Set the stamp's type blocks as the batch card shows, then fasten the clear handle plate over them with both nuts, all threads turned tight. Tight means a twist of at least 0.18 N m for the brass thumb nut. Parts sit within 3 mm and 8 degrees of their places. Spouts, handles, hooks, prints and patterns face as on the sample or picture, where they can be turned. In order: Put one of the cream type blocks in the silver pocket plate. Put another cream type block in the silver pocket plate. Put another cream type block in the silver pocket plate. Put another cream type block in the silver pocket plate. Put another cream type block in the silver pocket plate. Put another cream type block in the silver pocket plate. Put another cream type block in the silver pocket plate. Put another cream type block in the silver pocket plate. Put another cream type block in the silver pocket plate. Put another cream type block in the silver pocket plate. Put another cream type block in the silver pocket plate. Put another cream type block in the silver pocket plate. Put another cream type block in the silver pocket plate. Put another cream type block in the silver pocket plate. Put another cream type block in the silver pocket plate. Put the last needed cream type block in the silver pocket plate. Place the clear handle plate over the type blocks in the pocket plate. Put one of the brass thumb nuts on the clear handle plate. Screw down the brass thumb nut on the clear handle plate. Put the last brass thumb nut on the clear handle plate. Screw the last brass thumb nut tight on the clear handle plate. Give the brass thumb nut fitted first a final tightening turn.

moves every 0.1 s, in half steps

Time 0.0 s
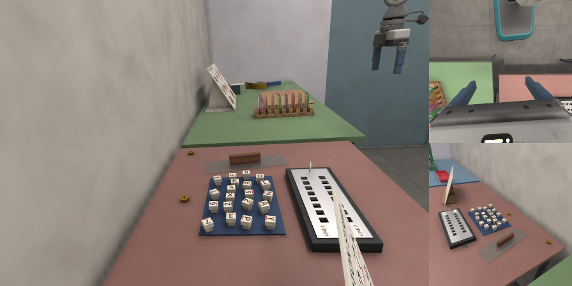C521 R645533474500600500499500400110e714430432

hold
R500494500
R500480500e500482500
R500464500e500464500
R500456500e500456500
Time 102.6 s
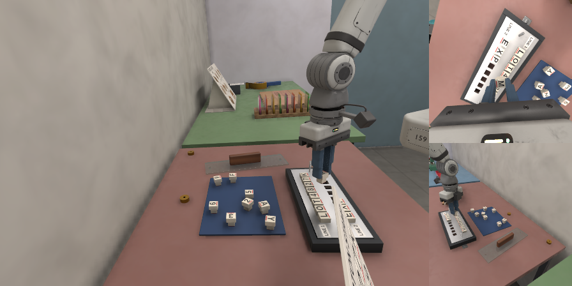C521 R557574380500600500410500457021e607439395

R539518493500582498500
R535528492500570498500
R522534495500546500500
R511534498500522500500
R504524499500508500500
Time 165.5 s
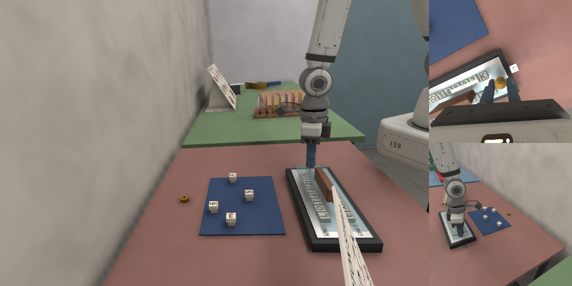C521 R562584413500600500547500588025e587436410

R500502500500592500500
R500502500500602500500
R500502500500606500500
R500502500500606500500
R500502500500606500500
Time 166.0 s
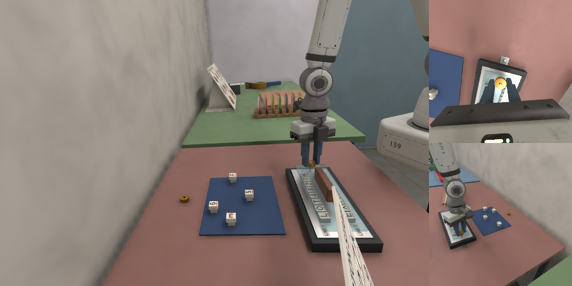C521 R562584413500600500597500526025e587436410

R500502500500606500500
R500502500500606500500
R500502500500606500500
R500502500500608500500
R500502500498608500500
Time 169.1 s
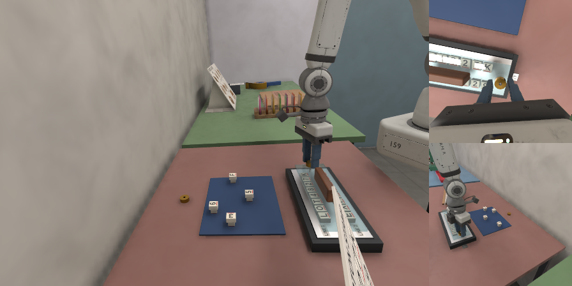C521 R562584413500600500477500597033e587436410

R500498500500434500500
R500500500500410500500
R500500500500398500500
R500498500500396500500
R500498500500396500500
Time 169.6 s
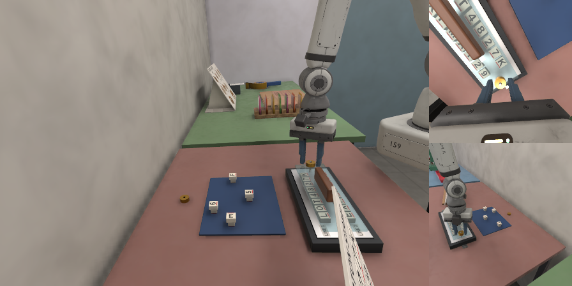C521 R562583413500600500412500547033e587436410

R500500500500394500500
R500500500500394500500
R500500500500396500500
R500500500500396500500
R500500500500396500500
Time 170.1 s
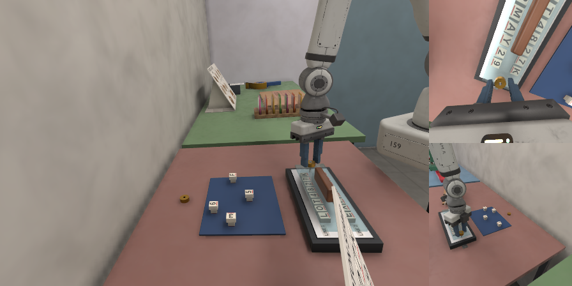C521 R561583413500600500412500453033e587436410

R500500500500396500500
R502500500500396500500
R502500500500396500500
R500500500500394500500
R500500500500394500500
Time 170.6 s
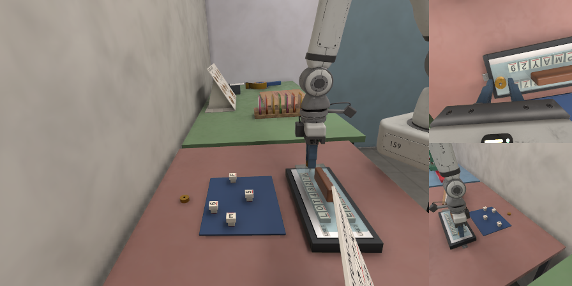C521 R562584413500600500489500401033e587436410

R500500500500396500500
R500498500500396500500
R500498500500396500500
R500500500500396500500
R500500500500394500500
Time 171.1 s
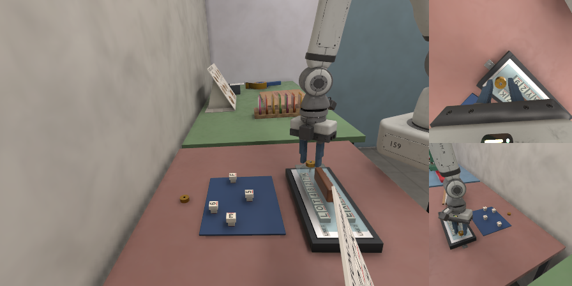C521 R562583413500600500569500428033e587436410

R500500500500394500500
R500500500500396500500
R500500500500396500500
R500500500500396502500
R500500500500396502500
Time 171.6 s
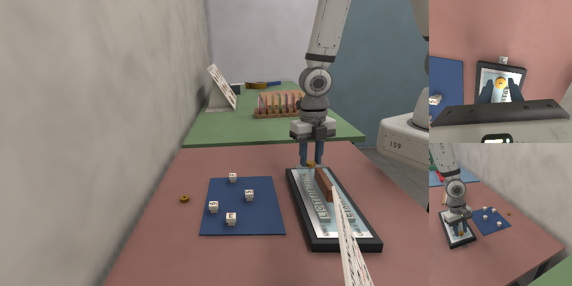C521 R562584413500600499597500526033e587436410

R502498500502396500500
R500498500502394500500
R500500500500400500467
R500500500500422500500
R500500500500448500500
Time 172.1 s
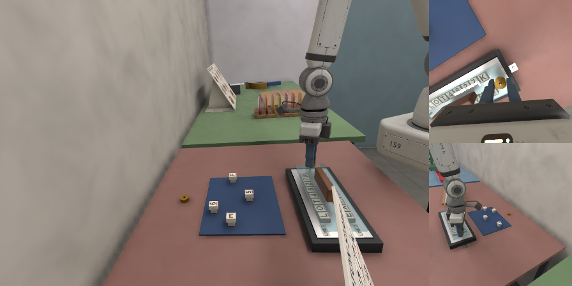C521 R562583413500600500545500589026e587436410

R500500500500474500500
R500500500500496500500
R500500500500516500500
R500502500500536500500
R500502500500570500500
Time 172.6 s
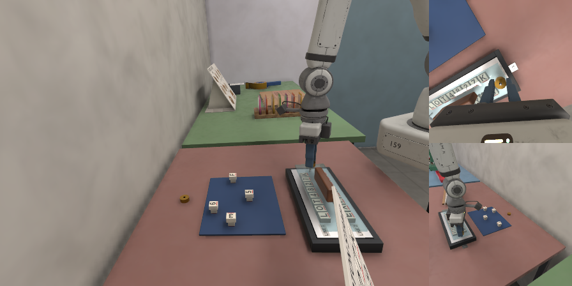C521 R562583413500600500555500583025e587436410

R500502500500598500500
R500502500500610500500
R500502500500612500500
R500502500500614500500
R500500500500614500500
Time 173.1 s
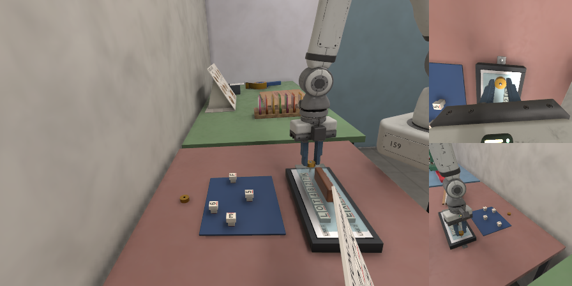C521 R562583413500600500600500497025e587436410

R500500500500614500500
R500500500500614500500
R500500500500612500500
R500500500500612502500
R500500500500612502500
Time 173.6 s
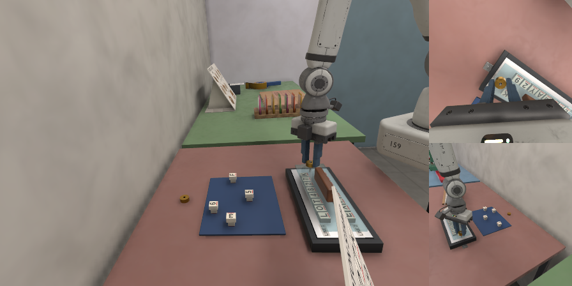C521 R562584413500600500547500412025e587436410

R500500500500614500500
R500500500500614500500
R500500500500612500500
R500500500500612500500
R500500500500612500500
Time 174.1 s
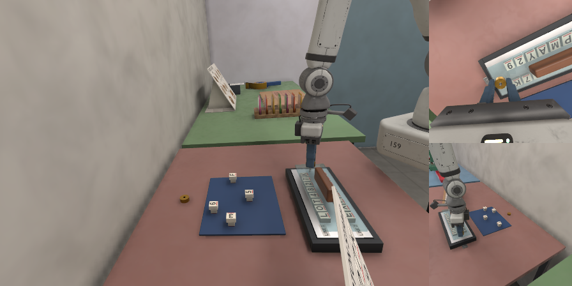C521 R562584413500600500447500415025e587436410

R500500500500612500500
R500500500500612500500
R500500500500614500500
R500500500500614500500
R500500500500612500500
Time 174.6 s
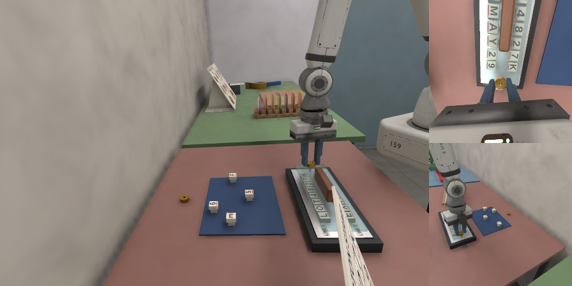C521 R562584413500600500400500503025e587436410

R500500500500612500500
R500500500500612500500
R500500500500612500500
R500500500500612500500
R500500500500608500510
